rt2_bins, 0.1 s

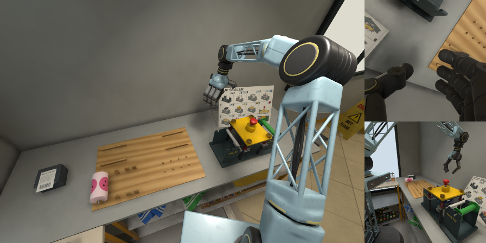R 795 149 305, -16 12 -98, -81 56 20, 40, tips 0 -33 176, 30 30 178, 0 30 178, -30 31 178. Base. Head 10 46. Camera 20 217 897, 69 12 -72, 17 -99 0

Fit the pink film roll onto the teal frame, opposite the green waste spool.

0 126 130 133 128 128 127 180 128 126 128 128 130 128 128 130 128 128 130 128 128 128 128 128 128
